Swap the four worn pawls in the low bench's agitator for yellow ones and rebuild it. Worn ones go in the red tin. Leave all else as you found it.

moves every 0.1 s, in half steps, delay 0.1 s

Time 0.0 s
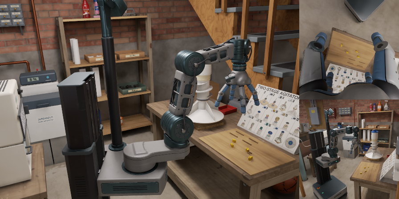C518 R598603536500600500502500600160t500407658i593500658m500593658r407500658e538546503

hold
R500496500
R500486500e500486500
R500474500e502472499
R499460498e500462500
R500450500e493456504
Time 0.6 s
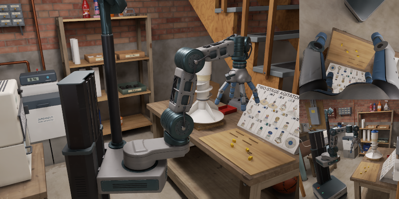C518 R598599536500600500502500600160t500407658i593500658m500593658r407500658e537543503

R500444500e491454505
R500446500e495454503
R500448500e498456501
R500452500e503456501
R500452500e503456501
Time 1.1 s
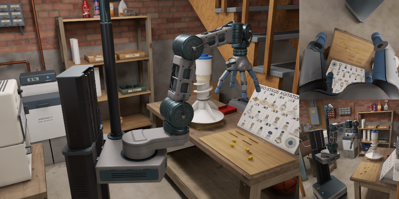C518 R598584536500600499502501600160t500407658i593500658m500593658r407500658e536528504

R500452500e503456501
R500452500e503456501
R500454500e504456500
R500454500e503456501
R500454500e503456501
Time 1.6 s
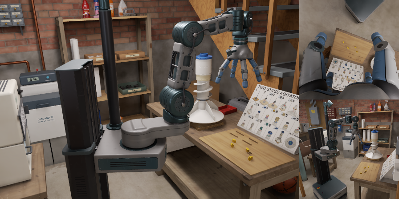C518 R598571536500600499502501600160t500407658i593500658m500593658r407500658e536516504

R500460500e508458498
R500472500e513464495
R502486499e510480497
hold
hold
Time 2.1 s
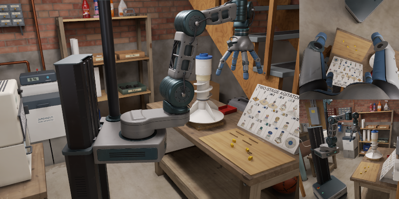C518 R598564536500600500502500600160t500407658i593500658m500593658r407500658e538508503

hold
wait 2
B500500503
B500500509
B500500516
B500500522
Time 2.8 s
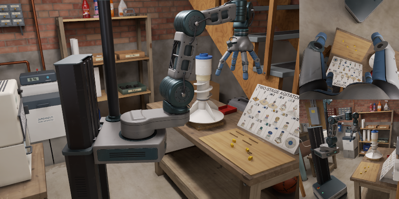C518 R598565537500600500501500600160t500407658i593500658m500593658r407500658e537509504

R498498501 B500500527
B500500532
B500500538
B500500543
R499500503 B500500548
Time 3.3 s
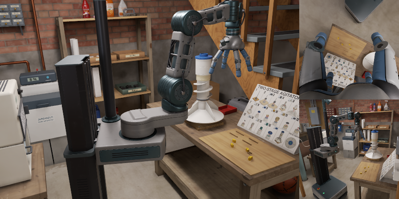C518 R592565552500600500490500599160t500407658i593500658m500593658r407500658e535508511

B500500552
B500500557
B500500561
B500500565
B500500569
